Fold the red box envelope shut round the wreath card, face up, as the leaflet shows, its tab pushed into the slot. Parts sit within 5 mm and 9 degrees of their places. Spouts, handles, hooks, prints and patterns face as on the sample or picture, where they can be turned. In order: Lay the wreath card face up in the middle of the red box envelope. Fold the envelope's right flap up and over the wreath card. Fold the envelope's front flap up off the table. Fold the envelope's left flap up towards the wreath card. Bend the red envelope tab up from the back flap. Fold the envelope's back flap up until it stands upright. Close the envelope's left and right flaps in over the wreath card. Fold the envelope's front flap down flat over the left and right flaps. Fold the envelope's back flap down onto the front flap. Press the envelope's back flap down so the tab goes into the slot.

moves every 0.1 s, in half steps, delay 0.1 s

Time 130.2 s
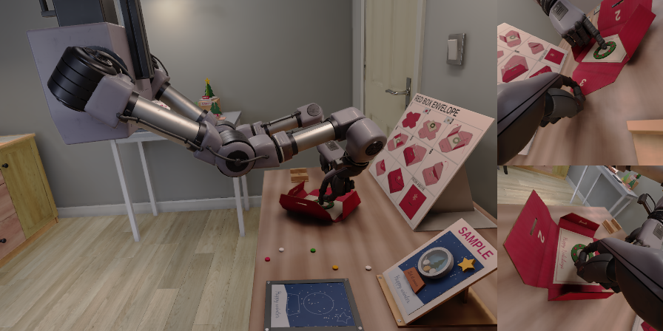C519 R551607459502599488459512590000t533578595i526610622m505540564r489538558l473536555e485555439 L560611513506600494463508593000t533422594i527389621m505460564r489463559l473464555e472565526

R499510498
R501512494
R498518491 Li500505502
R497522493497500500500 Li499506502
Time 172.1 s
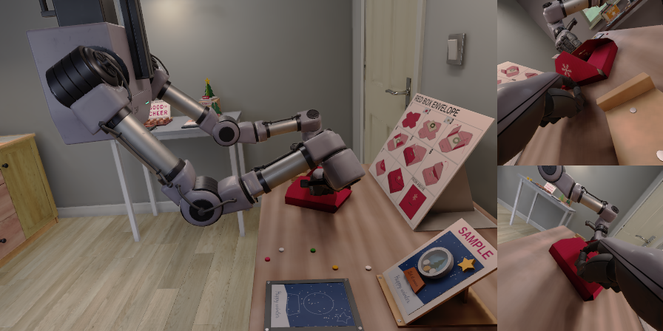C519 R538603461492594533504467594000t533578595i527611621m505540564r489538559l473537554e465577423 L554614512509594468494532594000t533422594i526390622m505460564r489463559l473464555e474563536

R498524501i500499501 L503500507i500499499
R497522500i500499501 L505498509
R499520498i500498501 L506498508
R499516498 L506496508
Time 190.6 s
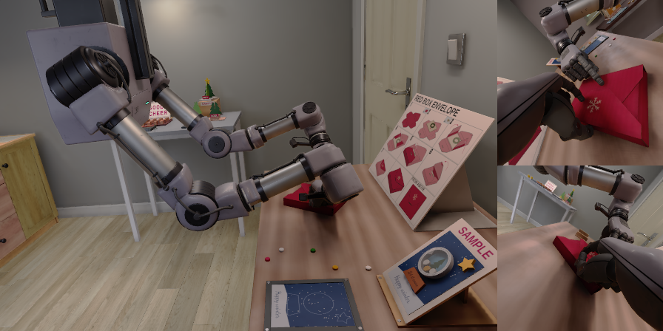C519 R537609458493594533504467594000t533578595i526610621m505540564r489538559l473537554e463578421 L550603485509597476494524597032t515486625i523421626m505457575r489460566l473462559e469567514

L504482505t500501499
L503478503
L499476506t500501500
L484478515500496503500
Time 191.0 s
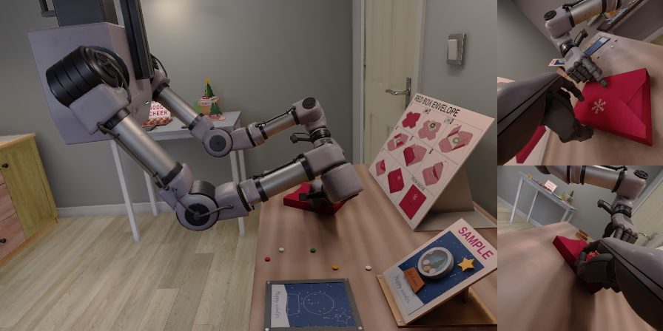C519 R537609458493594533504467594000t533578595i526610621m505540564r489538559l473537554e463578421 L551599486509597476494524597033t515486624i523421625m505457575r489460566l473462559e469567514

L464484529499490506500
L446496541502484509500
Ri500498501 L435502550500480510500
L432506553500480510500
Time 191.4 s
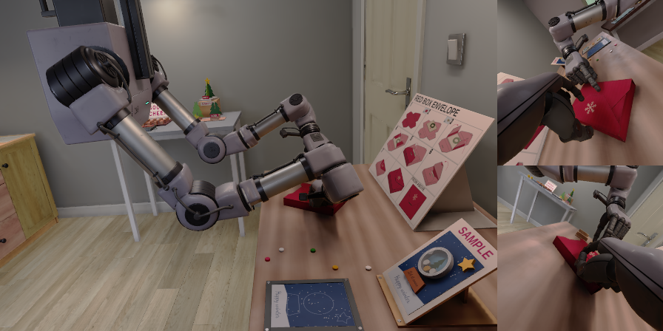C519 R537609458493594533504467594000t533578595i526610621m505540564r489538559l473537554e463578421 L542596492507597477484523596033t515487624i523421625m505457575r489460566l473462559e463572516

L430506554502480512500
L438504548500482510500
L444504543499484508500
L457504532499490508500
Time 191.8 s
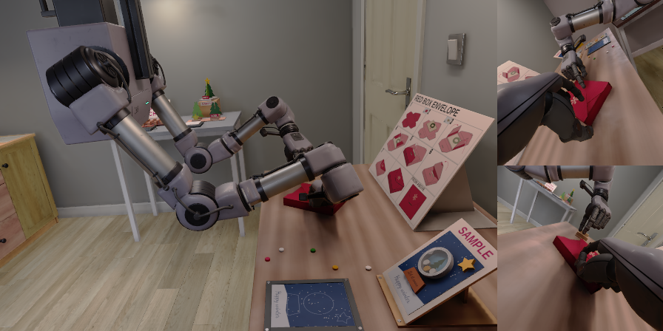C519 R537609458493594533504467594000t533578595i527611621m505540564r489538559l473537554e463578421 L527597504503598478468522592033t515487624i523421625m505457575r489460566l473462559e447583524

L474502521499494506500
L489500509500496503500
hold
hold
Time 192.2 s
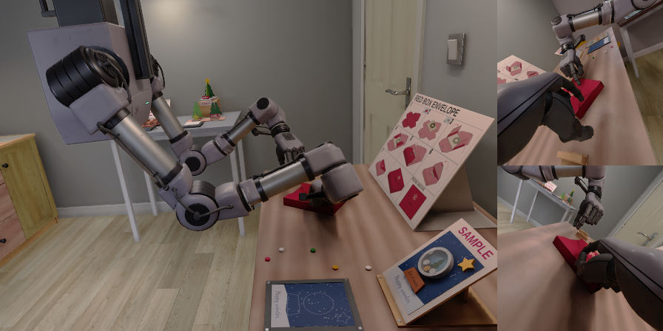C519 R537609458493594533504467594000t533578595i527611621m505540564r489538559l473537554e463578421 L523598507501598478464521591033t515487624i523421625m505457575r489460566l473462559e443584527

Ri500497501 L500500500
Li500499500
Lt516494501i501489500m500500505r500500501
Lt542471493i503468495m500489531r500501516l500501506
Lt553448477i505454485m500446550r499474547l499493528
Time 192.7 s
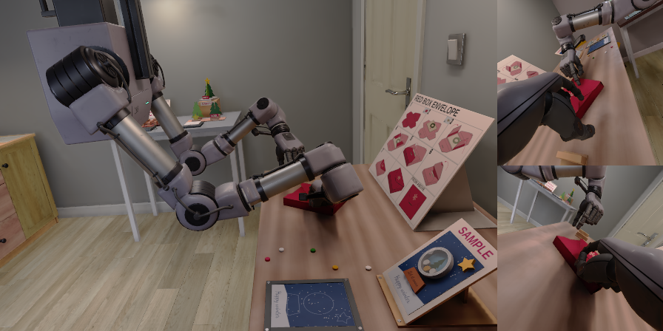C519 R537609458493594533504467594000t533578595i526610621m505540564r489538559l473537554e463578421 L523598507501598478464521591034t523484625i524414626m505457578r489460567l473462559e443584527

Ri500497502 Lt537432460i505451474m500402530r494423547l492457544
Lt504435456m500402496r492402518l484421524
Lt487457471m500439476r493423489l484423497
Ri500499501 Lt483479487m500488492l492461487
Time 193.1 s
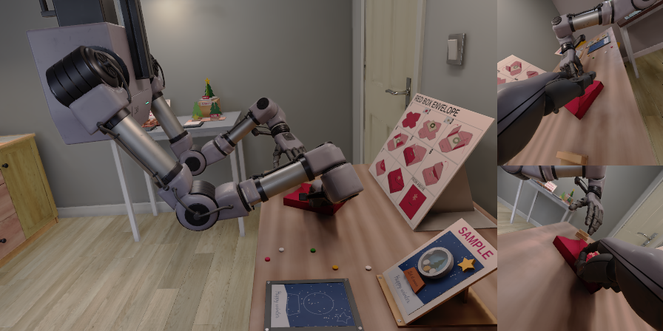C519 R537609458493594533504467594000t533578595i526611622m505540564r489538559l473537554e463578421 L523598507501598478464521591032t566404578i530360600m505352608r481369609l459393598e443584527

Ri500498501 Lt489495500i500502503m500508506r499489491l498492494
Ri500496501 Lt493506509i499509509m500553522r502522513l502507506
Lt490514515i497522517m500595496r507577512l509540513
Ri500497500 Lt482520515i497524517m500593456r509601474l515574491
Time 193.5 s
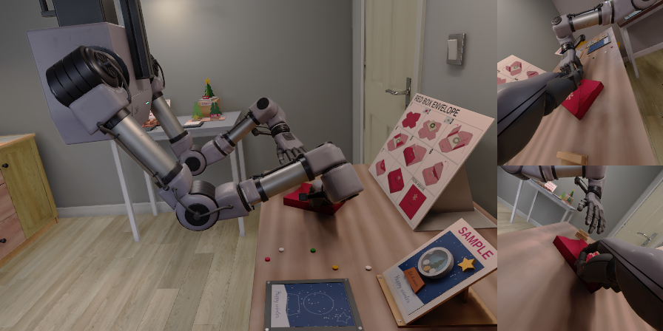C519 R537609458493594533504467594000t533578595i527611622m505540564r489538559l473537554e463578420 L523598507501598478464521591013t555401581i529365606m505382624r482372611l458388595e443584527

Ri500498500 Lt481517511i498519511m500557441r506574445l514570460
Ri500497500 Lt485511505i499511506r501528444l507539454
Lt493506502l501508469
Li500503501m500500493
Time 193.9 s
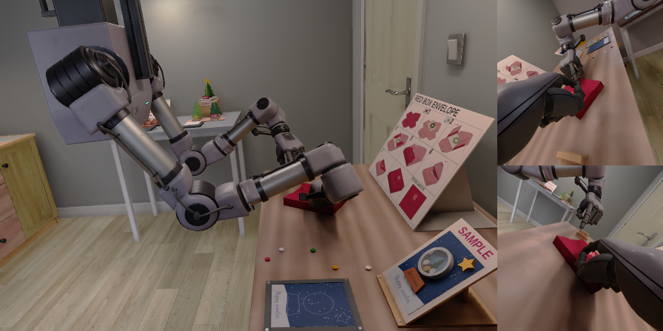C519 R537609458493594533504467594000t533578595i526610621m505540564r489538559l473537554e463578421 L523598507501598478464521591000t534420594i527388621m505460569r489462563l473464561e443584527

Ri500496501 Lt499501499l500499495
Ri500497501 L500502500t499500500m500499497
R500502500 L504510499l500500499
Ri500497502 L507520499
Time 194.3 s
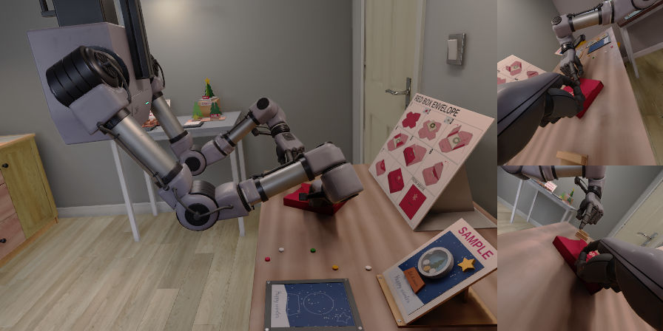C519 R537609458493594533504467594000t533578595i526609621m505540564r489538559l473537554e463578421 L524599507501598478464521591000t532422594i526390621m505460564r489462559l473464554e443584527

L512532498
L513538497
L510532497
R500504500 L506522498
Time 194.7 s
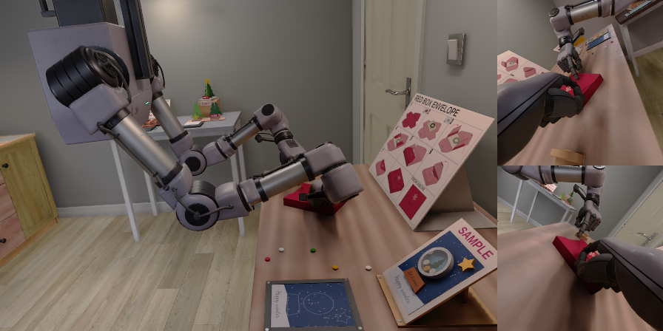C519 R537609458493594533504467594000t533578595i526610622m505540564r489538559l473537554e463578420 L526605506501598478464521591000t532422594i526390621m505460564r489462559l473464554e443584527

L503516500
L500514500
Ri500497501 L498508501
hold
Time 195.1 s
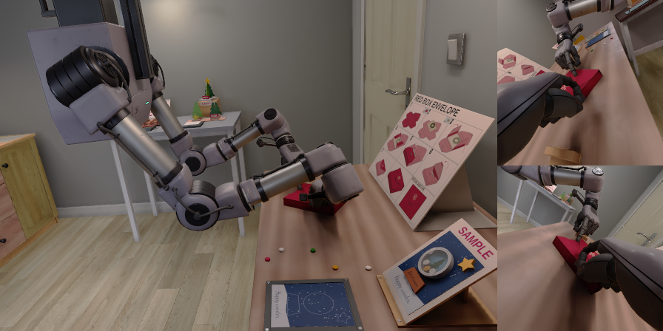C519 R537609458493594533504467594000t533578595i526610621m505540564r489538559l473537554e463578420 L526608506501598478464521591000t532422594i526390621m505460564r489462559l473464554e443584527

Li500501501
hold
Li500501501
hold
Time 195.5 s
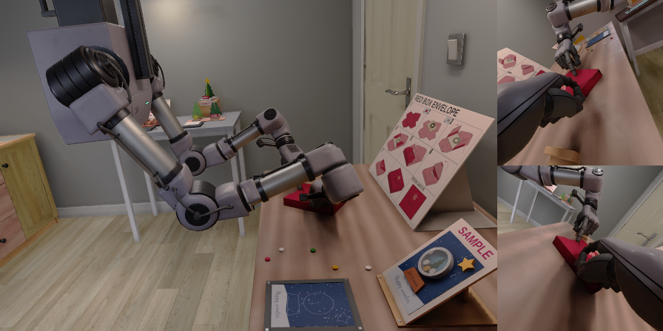C519 R537609458493594533504467594000t533578595i526610621m505540564r489538559l473537554e463578420 L526608506501598478464521591000t532422594i527389621m505460564r489462559l473464554e443584527

hold
L498502501
L497502503
L494502502
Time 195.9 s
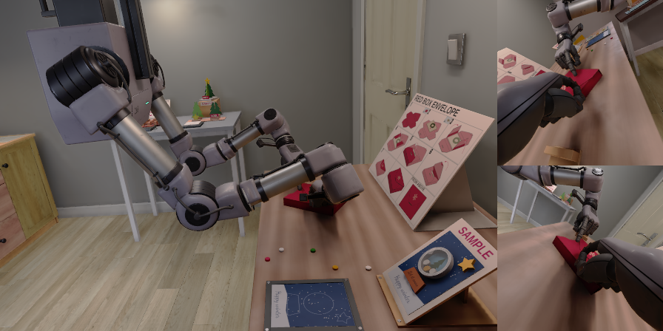C519 R537609458493594533504467594000t533578595i526610621m505540564r489538559l473537554e463578420 L526608507501597478464521591000t532422594i527389621m505460564r489462559l473464554e443584527

L493500503
L491500505
L492502506
L494502505
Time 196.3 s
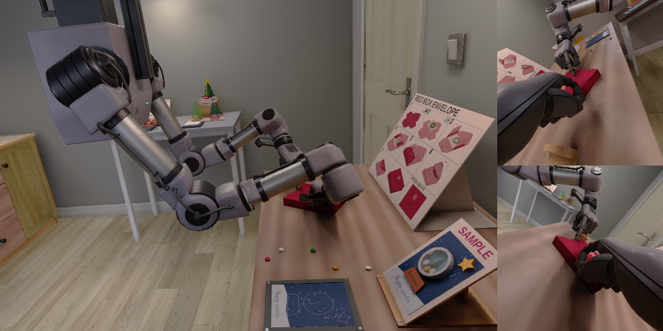C519 R537609458493594533504467594000t533578595i526610621m505540564r489538559l473537554e463578420 L525608508501597478464521591000t532422594i527388621m505460564r489462559l473464554e441585528

L494502505
L494504505
L495504504
hold
